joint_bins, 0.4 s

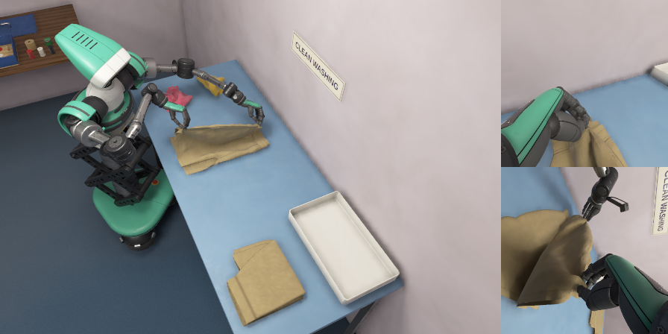R joints 108 23 -82 124 -126 100 -134, 437 10 1027, 35 -41 -84, 78 62 2, 0, tips 18 46 121, 22 62 126, 4 59 126, -12 53 122, -27 55 110. L joints 77 46 -62 77 45 -51 86, 743 254 931, 40 -47 -79, -79 -62 -2, 0, tips 14 -51 119, 17 -57 125, 3 -55 124, -12 -52 122, -28 -53 109. Torso joints 203. Base. Camera 1150 -1123 2320, -19 60 -77, 94 33 2

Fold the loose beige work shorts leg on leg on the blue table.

148 127 106 129 119 125 118 0 128 128 128 128 128 128 128 128 128 128 128 128 128 128 128 112 128 140 126 117 164 156 0 128 128 128 128 128 128 128 128 128 128 128 128 128 128 128 129 128 128 128
